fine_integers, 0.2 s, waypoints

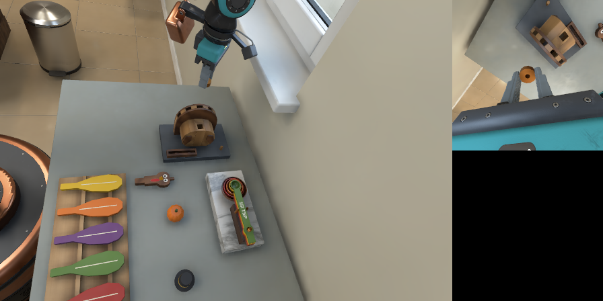R 705 152 907, 0 2 -100, -45 -89 -1, 27. Camera 577 -365 1322, 29 55 -78, 96 -12 27
70544,15235,90676,-30425,7245,117,2711

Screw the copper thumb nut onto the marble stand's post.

72125,8421,91680,-30548,7400,-25,0
